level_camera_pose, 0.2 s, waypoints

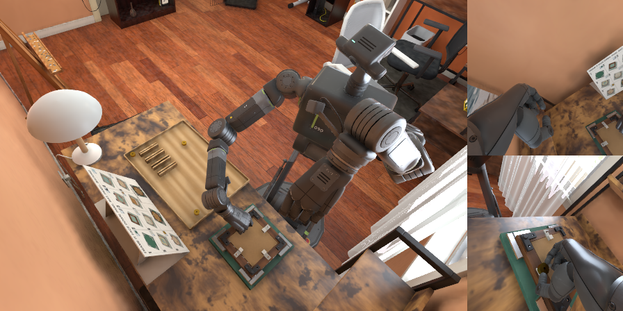R 113 1090 448, 0 100 -1, 96 0 -27, 11, tips 18 28 107, 18 64 109, 6 44 74, -10 40 66, -21 39 60. L 174 524 259, 0 100 0, 75 0 66, 6, tips 17 -32 106, 18 -62 108, 6 -43 74, -10 -41 66, -22 -39 59. Base. Camera 1145, 7 81 59, 100 -8 0
R528773362500600499596500473011t500500500i500500500m500500500r500500500l500500500 L544631315500600500575500566006t500500500i500500500m500500500r500500500l500500500 B500500500

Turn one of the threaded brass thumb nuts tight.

R528773362500600499599500484007t500502498i501496497m500500497r500501497l500500497 L544631315501600499575500567006t500500501r500499500
